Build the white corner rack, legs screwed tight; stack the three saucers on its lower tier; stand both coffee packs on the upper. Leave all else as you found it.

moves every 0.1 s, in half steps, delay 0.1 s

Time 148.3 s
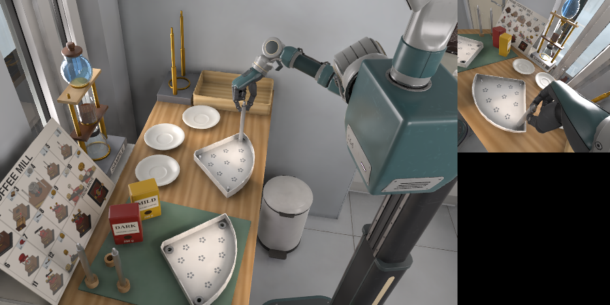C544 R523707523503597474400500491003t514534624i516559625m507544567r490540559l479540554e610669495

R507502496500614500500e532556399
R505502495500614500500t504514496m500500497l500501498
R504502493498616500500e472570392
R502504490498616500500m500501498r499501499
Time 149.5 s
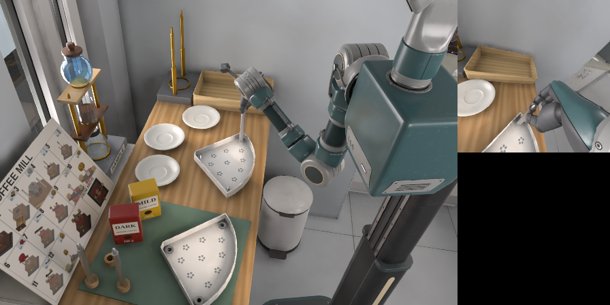C544 R524706522479596517565501576003t516534624i516559625m507545563r490543556l478542551e576698445

R491504494499600498500e355468488
R491504494499580498500e363460478
R494504492497548497500e409468483
hold
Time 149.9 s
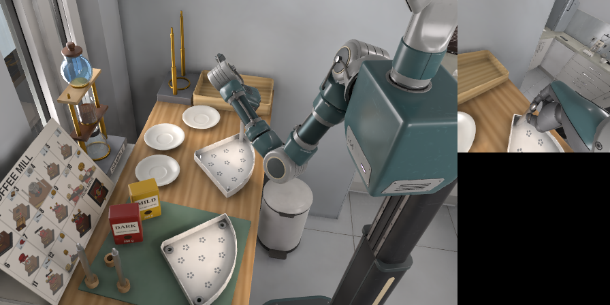C544 R523706522494596526598500520003t516535624i516560625m507545563r490543556l478542551e545691440

hold
hold
R502498499500500500500
Rt500512496
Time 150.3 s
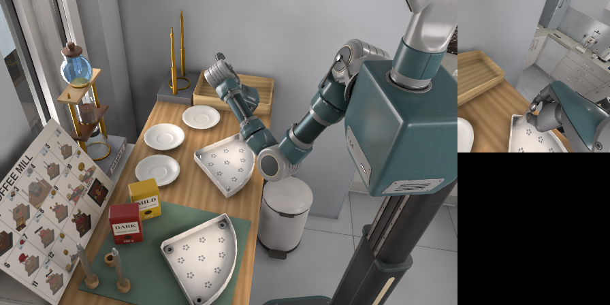C544 R523706522495596526598500518003t517534624i516560625m507545563r490543556l478542551e544691440

hold
hold
R499502496500498502500t500511496i502487495e493496496
R497506495498492501500t500505499i501494499e493496488
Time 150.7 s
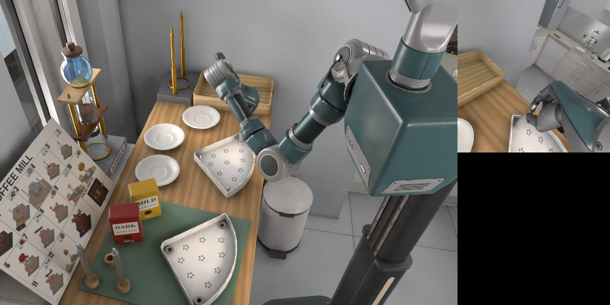C544 R523706522495596526598500518003t516534624i516560625m507545563r490543556l478542551e544691440

R499506496498472501500t500499500i500501500
R502504499500446500500i500501500e560524491
R505502503501418502500t500497500i500501499e612540506
R507500506501398502500t500497500i500501499e647538521
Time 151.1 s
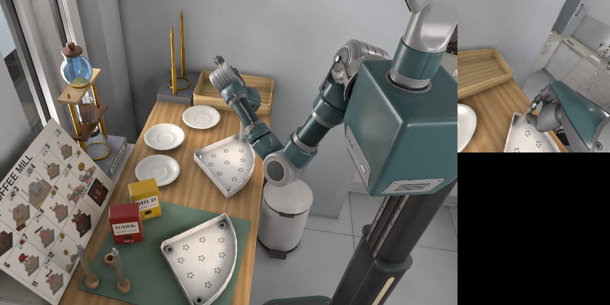C544 R523707522489597523591500542005t516534624i515563626m507545563r490543556l478542551e548692438

R509498506500390502500t500496500i500502500e653526524
R507496504501388502500i500502500e645512529
R503496505501388502500m500500502r500499502l500499501e639500537
R503496505501388502500t500498500m500498506r500496503l501498505
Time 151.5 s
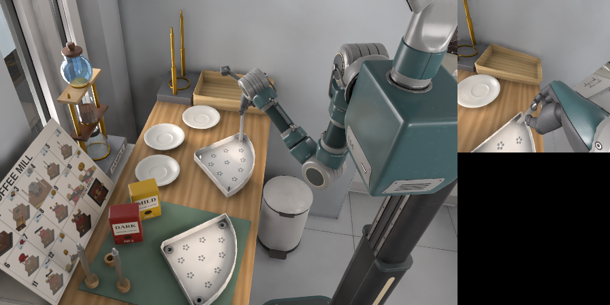C544 R523707522475597507527500596011t516530624i515565625m507545563r490543556l478542551e584698444

R502496507501388502500m500498507r500499505l500499503
R502496507501388504500t499499500m500499503r500499504l501498506e628454590
R500496508501388504500m499500502r500500507
R498496508500388502500m499500502r500499505
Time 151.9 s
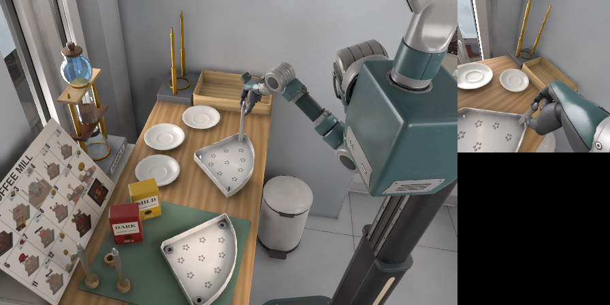C544 R523708522477597490460500592011t516528624i515566625m507543569r490541561l478540556e603693455

R496494507500388502500r500500504l500500502
R495494505500390502500m500500502e525428612
R493494504501390504500m500500502r500500501
R489496501501388504500m500500502
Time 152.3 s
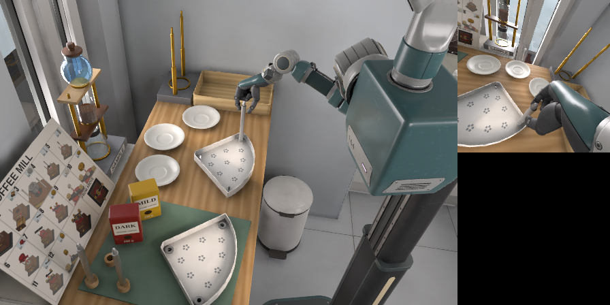C544 R523707523493597475404501529011t515528624i515566625m506543571r490540566l478539559e616675483

R490498499500388502500m500500502
R490496498500390502500m500500502
R493496496500404502500m500501502
R495496495501422502500
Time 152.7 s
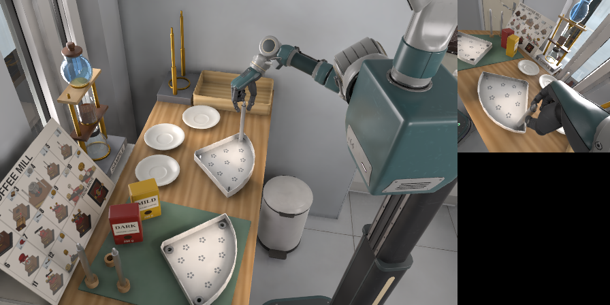C544 R523707523511597476410500456011t515528624i515566625m506543573r490540566l478539559e604665501

R497498495502454500500
R499498498500482500500
R502498499
hold
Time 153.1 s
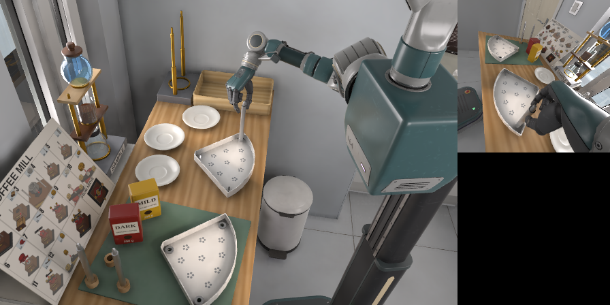C544 R522707523516597479421500439011t515528624i515566625m506544574r490540566l478539559e600662505

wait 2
Rt500501500i500498500
Rt500503500i500496500
Ri500496500
Rt500503500i500496500
